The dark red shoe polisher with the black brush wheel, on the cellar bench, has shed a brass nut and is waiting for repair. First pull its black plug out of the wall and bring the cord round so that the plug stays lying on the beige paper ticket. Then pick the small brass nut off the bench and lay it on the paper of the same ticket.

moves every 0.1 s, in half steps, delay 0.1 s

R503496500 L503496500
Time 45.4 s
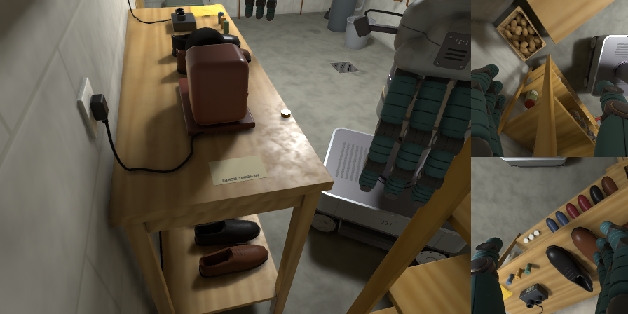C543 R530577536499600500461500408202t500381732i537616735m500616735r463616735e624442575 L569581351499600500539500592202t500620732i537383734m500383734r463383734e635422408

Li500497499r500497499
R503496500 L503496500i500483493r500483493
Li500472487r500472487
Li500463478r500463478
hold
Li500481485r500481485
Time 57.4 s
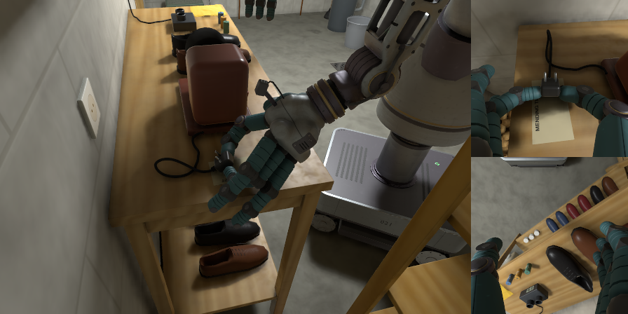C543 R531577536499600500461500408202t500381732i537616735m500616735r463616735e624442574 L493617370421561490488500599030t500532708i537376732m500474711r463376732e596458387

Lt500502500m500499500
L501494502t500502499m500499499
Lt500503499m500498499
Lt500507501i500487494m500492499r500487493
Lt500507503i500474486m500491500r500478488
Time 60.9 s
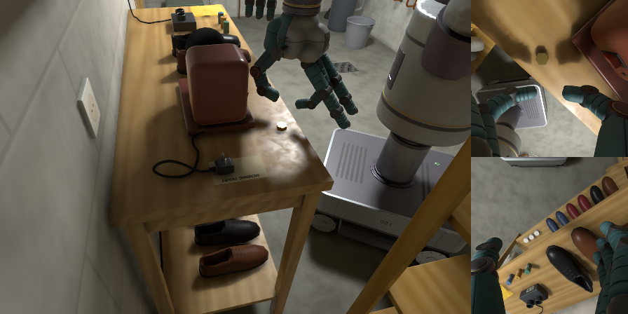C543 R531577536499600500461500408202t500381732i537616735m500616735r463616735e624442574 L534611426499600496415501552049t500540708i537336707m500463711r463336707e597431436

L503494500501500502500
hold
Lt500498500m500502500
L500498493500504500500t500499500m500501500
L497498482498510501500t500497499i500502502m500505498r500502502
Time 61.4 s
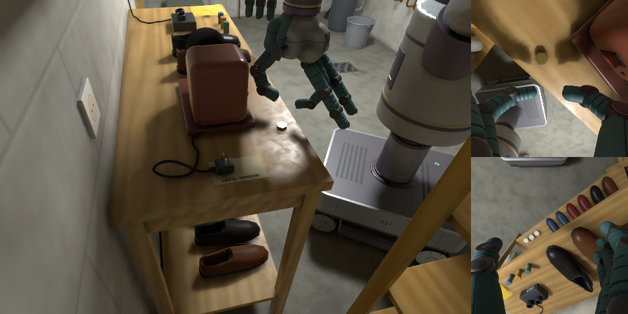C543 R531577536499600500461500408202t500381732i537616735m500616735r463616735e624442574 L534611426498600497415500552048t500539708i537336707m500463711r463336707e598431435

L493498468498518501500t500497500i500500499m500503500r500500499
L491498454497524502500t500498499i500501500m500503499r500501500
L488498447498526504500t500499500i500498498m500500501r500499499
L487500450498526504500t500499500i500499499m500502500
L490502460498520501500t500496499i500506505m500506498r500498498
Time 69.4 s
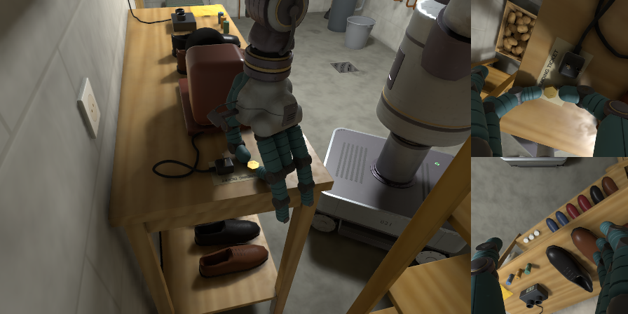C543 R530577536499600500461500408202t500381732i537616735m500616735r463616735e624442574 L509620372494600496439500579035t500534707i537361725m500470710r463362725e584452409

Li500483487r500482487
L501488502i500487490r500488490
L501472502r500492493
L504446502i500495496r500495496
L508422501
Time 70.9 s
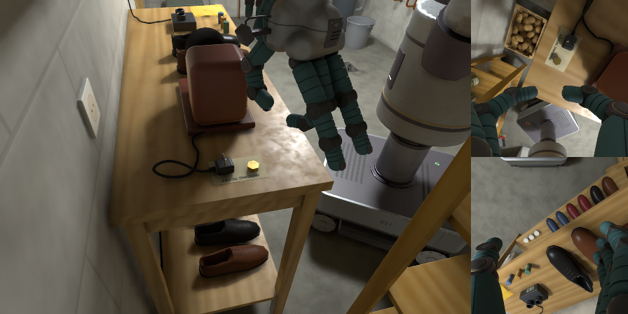C543 R530577536499600500461500408202t500381732i537616735m500616735r463616735e624442574 L520585373494600495439500579046t500539707i537336707m500465710r463336707e608431413

hold
hold
hold
hold
hold
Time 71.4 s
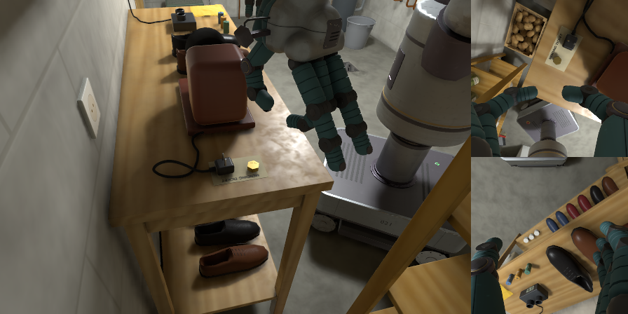C543 R530577536499600500461500408202t500381732i537616735m500616735r463616735e624442574 L520585373494600496439500579046t500539707i537336707m500465710r463336707e608432413

hold
hold
hold
hold
hold
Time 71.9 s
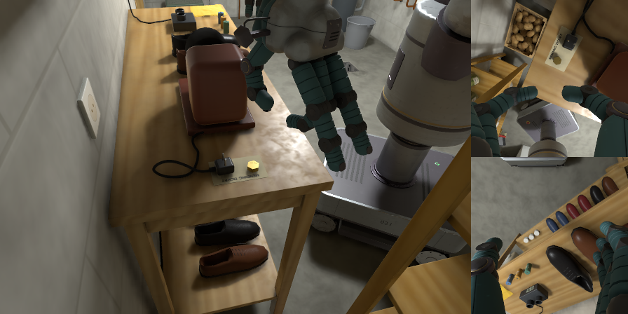C543 R530577536499600500461500408202t500381732i537616735m500616735r463616735e624442574 L520586373494600496439500579046t500539707i537336707m500465710r463336707e608432413

hold
hold
hold
hold
hold
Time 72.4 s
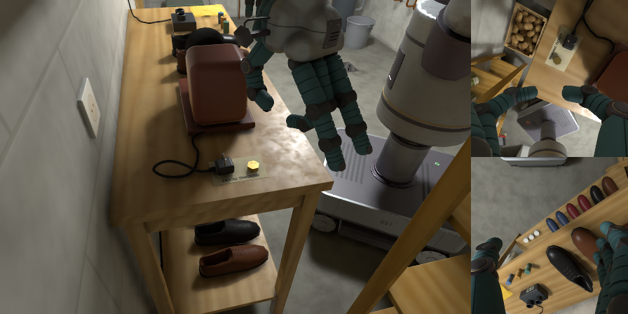C543 R530577536499600500461500408202t500381732i537616735m500616735r463616735e624442574 L520586373494600496439500579046t500539707i537336707m500465710r463336707e608432413

done
